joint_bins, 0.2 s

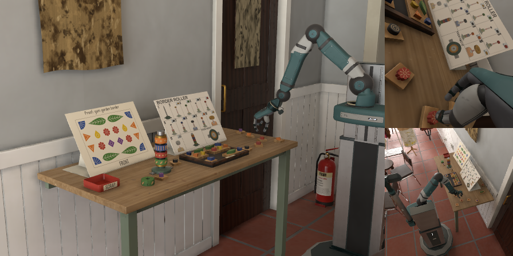R joints 78 39 122 -20 -23, 170 -499 72, -21 -12 -97, 50 -86 0, 13, tips 15 27 125, 15 67 126, 7 43 74. Torso joints 736. Base. Camera 2360 895 674, -74 -64 -23, -66 76 0

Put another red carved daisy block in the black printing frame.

127 128 128 128 128 34 128 128 128 128 128 128 128 128 128 128 105 128 128
